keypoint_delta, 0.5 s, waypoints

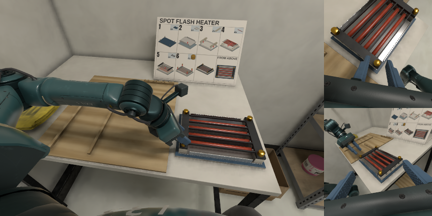R 395 276 179, -70 31 65, 68 0 73, 110. L 62 381 291, 56 82 17, 29 -1 -96, 37. Base. Camera 471, 0 68 73, 100 0 0

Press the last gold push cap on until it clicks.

R500500500500500499499499500 L420440513507499477493500521 B500500500
